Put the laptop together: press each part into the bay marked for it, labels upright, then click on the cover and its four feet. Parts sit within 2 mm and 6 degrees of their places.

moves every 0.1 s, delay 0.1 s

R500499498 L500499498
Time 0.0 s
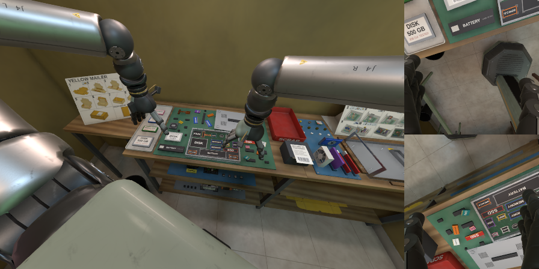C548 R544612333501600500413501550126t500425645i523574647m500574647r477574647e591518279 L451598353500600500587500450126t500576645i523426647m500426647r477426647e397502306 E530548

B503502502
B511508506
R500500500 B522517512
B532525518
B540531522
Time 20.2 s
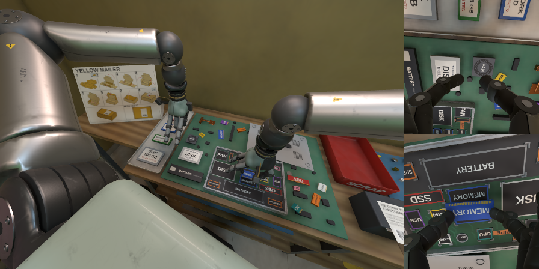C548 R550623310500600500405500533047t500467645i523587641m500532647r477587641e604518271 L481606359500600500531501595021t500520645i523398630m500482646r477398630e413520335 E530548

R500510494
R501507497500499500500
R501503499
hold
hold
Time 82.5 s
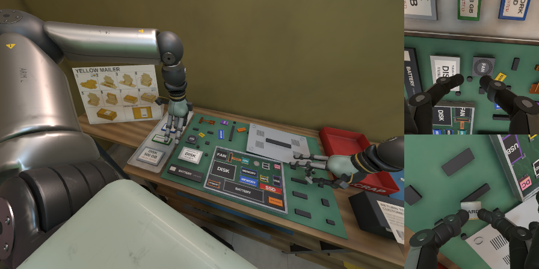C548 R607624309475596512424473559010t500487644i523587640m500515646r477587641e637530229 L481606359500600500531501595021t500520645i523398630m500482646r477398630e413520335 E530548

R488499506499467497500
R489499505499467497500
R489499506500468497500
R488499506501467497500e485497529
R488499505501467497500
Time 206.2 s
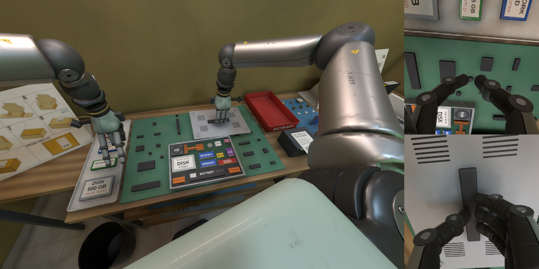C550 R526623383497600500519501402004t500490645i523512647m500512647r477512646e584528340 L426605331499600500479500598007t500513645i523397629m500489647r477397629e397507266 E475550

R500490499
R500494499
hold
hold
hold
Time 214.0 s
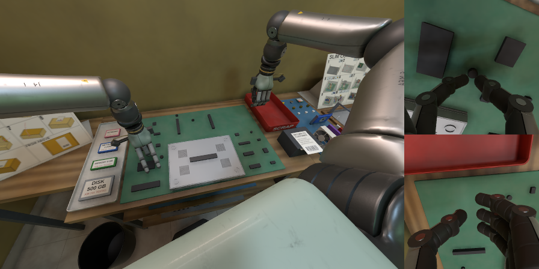C550 R570605393501600500521499402012t500485645i523514646m500514647r477514646e603524328 L443629335499600502455498589007t500513645i523397629m500489647r477397629e403523280 E475550

L500504499
hold
L499500499
hold
hold
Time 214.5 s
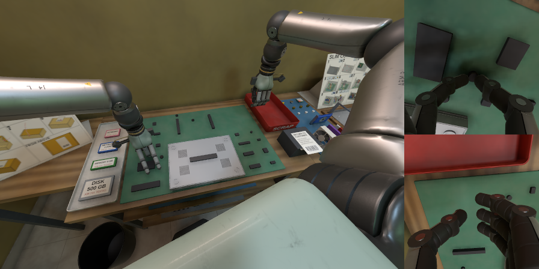C550 R570605393501600500521499402012t500485645i523514646m500514647r477514646e603524328 L443631335499600502456498590007t500513645i523397629m500489647r477397629e403523281 E475550

hold
Lt500497500m500503500
L500500498t500495500m500505500
Lm500505500
Lt500495500m500500499
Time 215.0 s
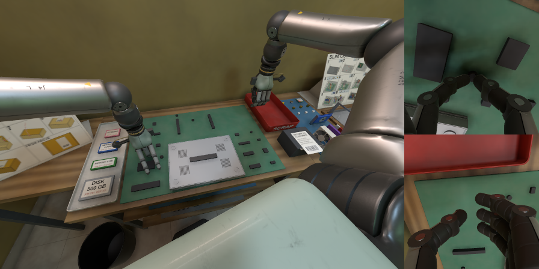C550 R570605393501600500521499402012t500485645i523514646m500514647r477514646e603524328 L443630335499600502456498590002t500511645i523397629m500491647r477397629e403523280 E475550

Lt500498499m500504498
Lt500496498i500503503m500509496r500503503
Lt500494497i500506505m500512495r500506505
Li500506505m500512495r500506505
Li500506505r500506505
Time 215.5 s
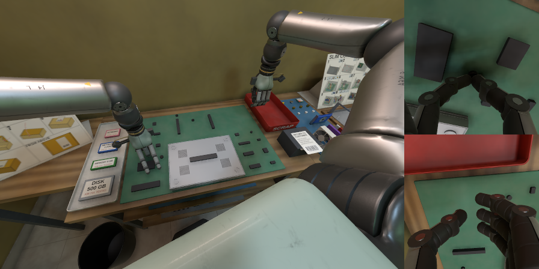C550 R570605393501600500521499402012t500485645i523514646m500514647r477514646e603524328 L443630335499600502456498590000t500509645i523402633m500493646r477402633e403523281 E475550

Li500506505r500506505
Li500506505r500507505
Li500506504r500507505
hold
Li500503502r500505503
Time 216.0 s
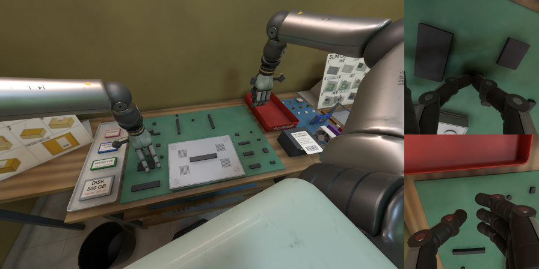C550 R570605393501600500521499402012t500485645i523514646m500514647r477514646e603524328 L443630335499600502456498590000t500509645i523411639m500493646r477411640e403523281 E475550

Li500504503r500503502
hold
Li500501501r500502501
Rt500497501i500505502m500503501r500505502 Li500498499r500501500
Rt500483505i500518504m500517504r500518504
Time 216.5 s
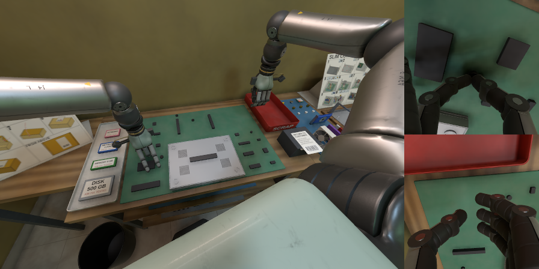C550 R570605393501600500521499402012t500484645i523514646m500514647r477514646e603524328 L443630335499600502456498590000t500509645i523413642m500493646r477415642e403523281 E475550

Rt500465506i500559500m500538505r500559500 Lr500502501
Rt500450501i500568491m500551500r500568491 Lr500504502
Rt500455496i500561482m500543496r500561482
Rt500468493i500537481r500537481
Lr500503501
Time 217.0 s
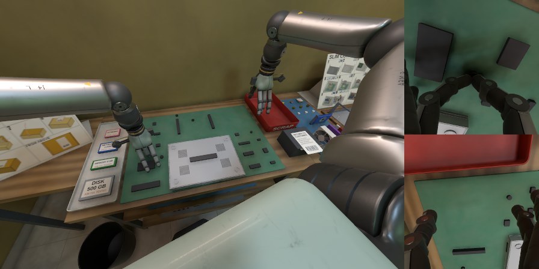C550 R570605393501600500521499402120t500432648i523593637m500571648r477593637e603524328 L443630335499600502456498590000t500509645i523411640m500493646r477418644e403523281 E475550

Rt500492497i500510492r500510492
Rm500501499r500505496
Rt500502499m500497499 L500499499r500502501
Rt500507500m500494499 L500497499
Rt500510500m500491500 L502494499e505495501
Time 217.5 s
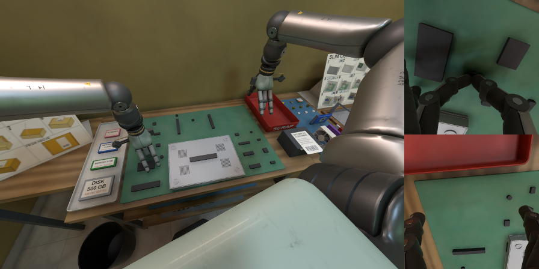C550 R570605393501600500521499402123t500428645i523603629m500570647r477603629e603524328 L443630335499600502456498590000t500509645i523411640m500493646r477422645e403523280 E475550

Rt500510500m500490500 L505490499
Rt500509500m500490500 L513486501
Rt500508500m500489500 L522482502
Rt500506500m500489500 L531482504
Rt500506500m500489500 L541487506
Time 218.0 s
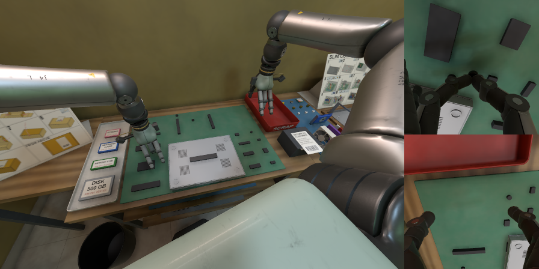C550 R571605393501600500521499402094t500441646i523603629m500554647r477603629e603524328 L453623336499600502456498590000t500509645i523411640m500493646r477422645e410519282 E475550

Rt500506500m500489500 L542493506
Rt500507500m500489500 L536496505
Rt500508499m500489500 L524498503
Rt500509499m500488500 L515499501
Rt500509500m500488500 L508501500
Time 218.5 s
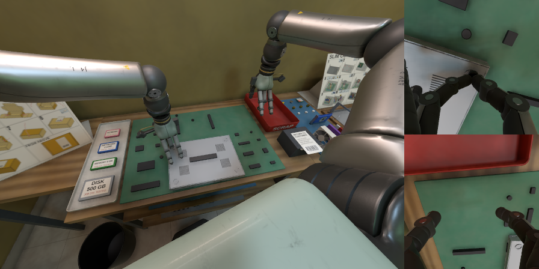C550 R570605393501600500521499402069t500451645i523603629m500537647r477603629e602524328 L469621339498600502456498590000t500509645i523411640m500493646r477422645e421520288 E475550

Rt500509500m500488500 L503503499
Rt500509500m500488500 L500503499
Rt500509500m500488500
Rt500510500m500488500
Rt500511500m500489500
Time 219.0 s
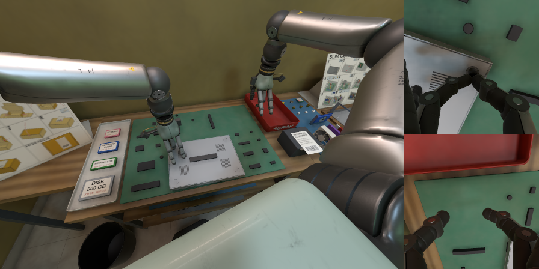C550 R570605393501600500521499402039t500463645i523603629m500519647r477603629e602524328 L470622339499600502456498590000t500509645i523411640m500493646r477422645e422520289 E475550

Rt500512500m500494500
Rt500512500m500496500
Rt500513500 L500500499
Rt500513500 L500501499
Rt500502499m500496498 L500503499
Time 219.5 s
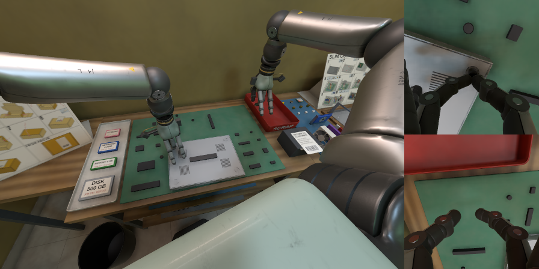C550 R570605393501600500521499402015t500480645i523603629m500512647r477603629e602524328 L470622340499600502456498590000t500509645i523411640m500493646r477422645e422521289 E475550

Rt500504498i500498501m500492496r500498501 L500504499
Rt500503500i500500499m500500499r500499500 L500504498
Rt500504500i500501499m500503501r500501499 L500504498
Rt500504501m500504502 L499504499e504500502
Rt500501499i500501500m500499500r500501500 L499505499e504501502
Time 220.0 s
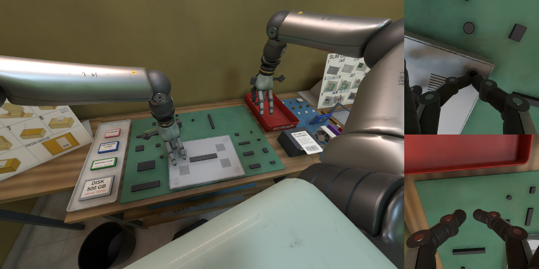C550 R570606393501600500521499402008t500485645i523603628m500511646r477603629e602524328 L470625340499600502456498590000t500509645i523411640m500493646r477422645e423522289 E475550

Rt500505498i500496504m500491497r500496504 L498507498
Rt500501500i500499501m500501500r500499501 L498510498t500493497
Rt500503499i500499501m500497499r500499501 L498512499
Rt500500501i500501499m500505502r500502498
L498511498
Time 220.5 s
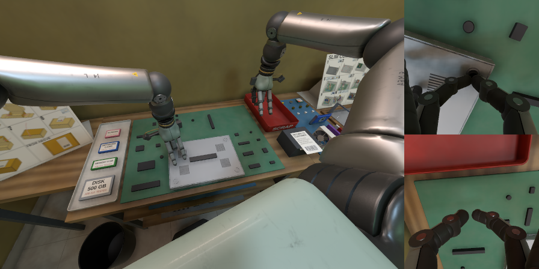C550 R570606393501600500521500402002t500487644i523601631m500508645r477601630e602524329 L470625341499600503456497590000t500509644i523411640m500492645r477422645e423522290 E475550

hold
Ri500502498r500502498
L498510498
L499505498500500500500t500496498i500497498m500508497r500494497
L499500498t500501500i500491493m500501500r500486492
L500497499t500505501m500495501r500481489
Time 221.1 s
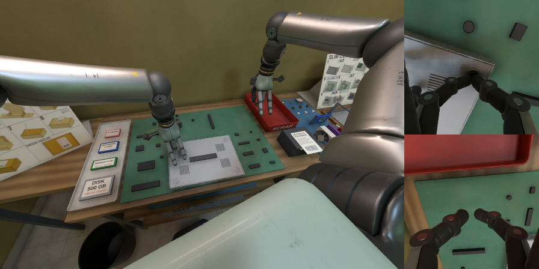C550 R570606393501600499521499402006t500487645i523601631m500511647r477601631e602524329 L470625340499600503456497590000t500509644i523408638m500493645r477417643e423522289 E475550

L499495498t500506501m500494501r500484489
L497493496501503500500t500506501i500494496r500488490
L493494493501508500500t500503500i500495496r500495496
L486495489500515500500t500501500r500493494
L478497485499521500500i500494495
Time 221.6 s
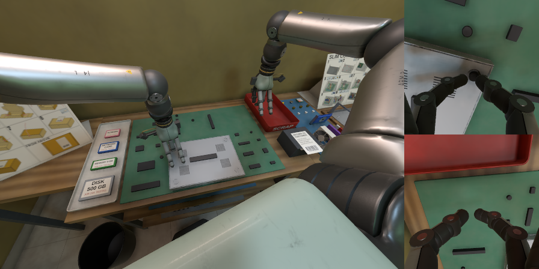C550 R570605393501600500521499402006t500487645i523601631m500511647r477601631e602524328 L467622337499600503467497594010t500515645i523402633m500487646r477400632e419519287 E475550

L475498482499524501500r500497497
L476499482500524501500
L483500487500518500500
L489501491499511500500
L494502495500505500500
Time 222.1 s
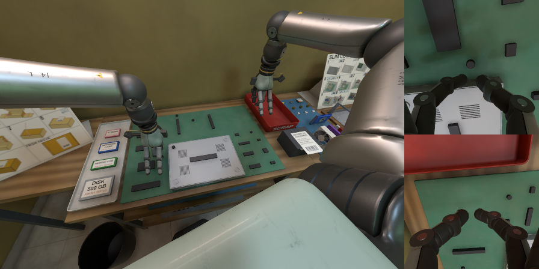C550 R570605393501600500521499402006t500487645i523601631m500511647r477601631e603524328 L457622330500600502503498600010t500515645i523397629m500487647r477398629e411515281 E475550

L498504498500502500500
hold
hold
hold
L500504498t500499500m500501500
L500510498t500498499m500503499r500500501
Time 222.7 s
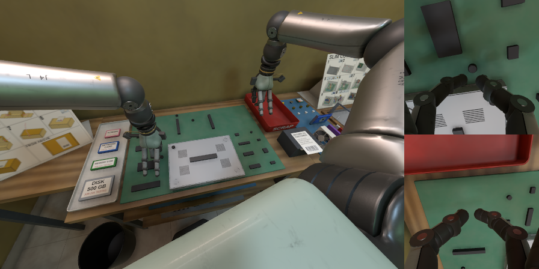C550 R570606393501600500521499402006t500487645i523601631m500511647r477601631e603524328 L457624330500600502505498600010t500515645i523397629m500487647r477397629e410516281 E475550

L500513499t500495498i500502502m500508497r500504504e503506505
L500512500t500499500i500500499m500501500r500501500
L500509499t500497499i500501501m500504499r500501501
L499506498t500501501i500498498m500497502r500497497
L499503498
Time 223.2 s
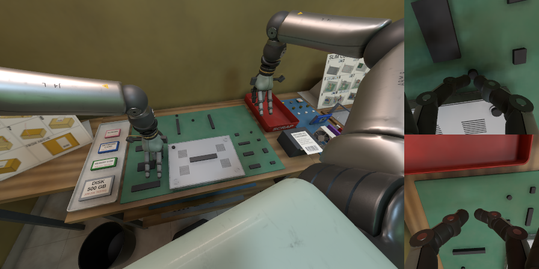C550 R570606393501600500521499402006t500487645i523601631m500511647r477601631e603524328 L457630330499600502505498600002t500512644i523400631m500492645r477400632e411519283 E475550

L499502499m500497501r500497497
Lr500497497
hold
Lt500501500
hold
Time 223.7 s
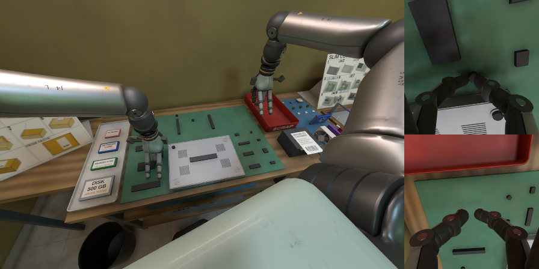C550 R570606393501600500521499402006t500487645i523601631m500511647r477601631e603524328 L457631330500600502505498600006t500512645i523399631m500489646r477400631e411519283 E475550

Lt500499500i500498498m500501500r500498498
Lt500496500m500505500
L500499499
Lt500496501m500505500
Lt500496501m500499500
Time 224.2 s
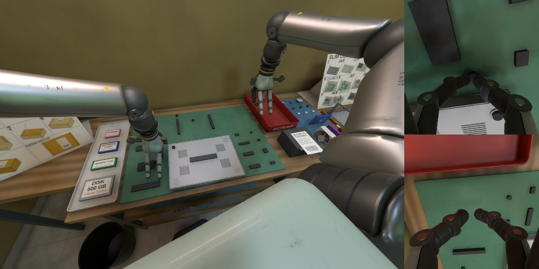C550 R570606393501600500521499402006t500487645i523601631m500511647r477601631e603524328 L457631330500600502505498600000t500510644i523399631m500492647r477401632e411519283 E475550

Lt500499500i500498498m500503499
Lt500497498i500500499m500508497r500498499
Lt500494496i500503503m500513494r500502502
Li500506505m500511495r500506505
Lt500494497i500506505
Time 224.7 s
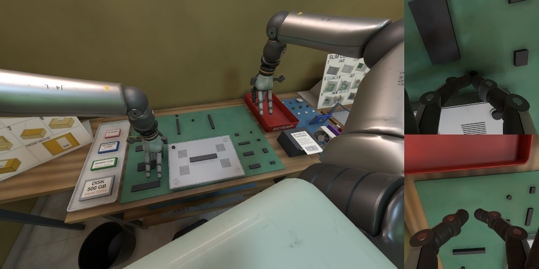C550 R570606393501600500521499402006t500487645i523601631m500511647r477601631e603524328 L457631330500600502505498600000t500509645i523403634m500494646r477402633e411519283 E475550

Li500506504r500507505
Li500505503r500506504
Li500504503
Li500506504r500505503
Lr500506503
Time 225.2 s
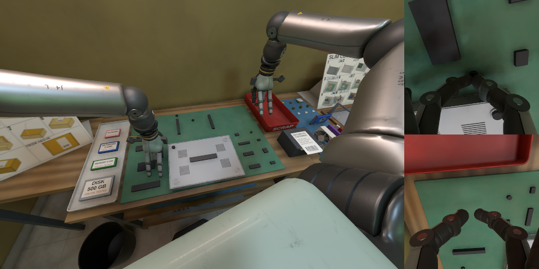C550 R570606393501600500521499402006t500487645i523601631m500511647r477601631e603524328 L457631330500600502505498600000t500509645i523411640m500494646r477411640e411519283 E475550

Li500501501r500506503
Li500500499r500505503
Lr500505503
L500498499
L500496498i500505502r500502501
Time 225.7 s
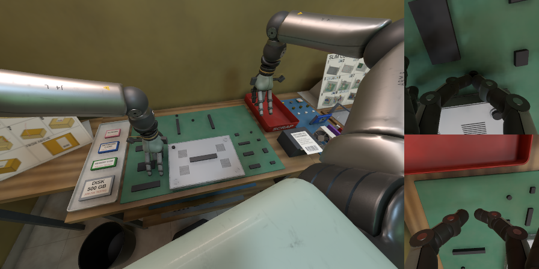C550 R570606393501600500521499402006t500487645i523601631m500511647r477601631e603524328 L457631330500600502505498600000t500509645i523414641m500494646r477419644e411519283 E475550

L502492495i500507504
L504488491
L509483485
L514481478
L520484470
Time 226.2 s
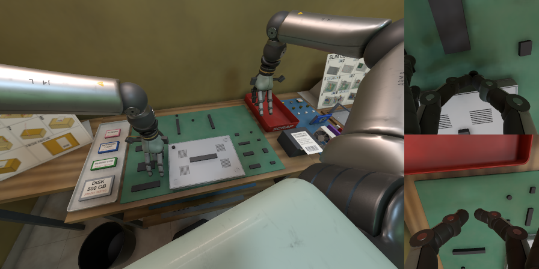C550 R570606393501600500521499402006t500487645i523601631m500511647r477601631e603524328 L461624324500600502505498600000t500509645i523421645m500494646r477420645e410514280 E475550

L523490464500501500500e505491497
L525495461e507493499
L524497462e509496502
L521499467e509499504
L516500475e508499504
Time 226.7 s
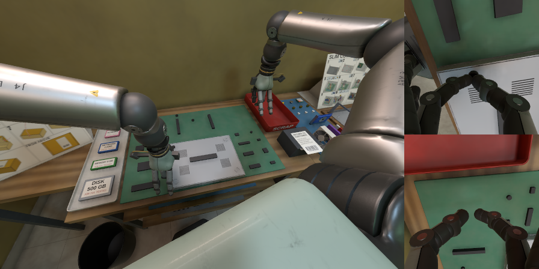C550 R570606393501600500521499402006t500487645i523601631m500511647r477601631e602524328 L474621305499600503505497600000t500509645i523421645m500494646r477420645e414511280 E475550

L511501483499501500500
L507501489
L502502494
L500503498500500499500
hold
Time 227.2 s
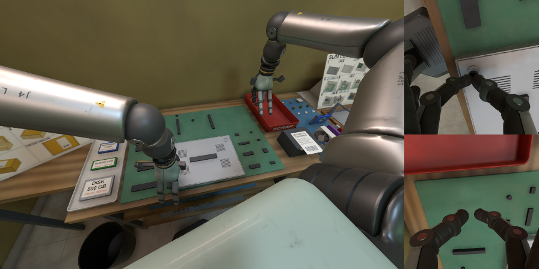C550 R570606393501600500521499402006t500487645i523601631m500511647r477601631e602524328 L477622300499600502506498600000t500509645i523421645m500494646r477420645e416511282 E475550

L499501499
hold
hold
L500501499
L500503499
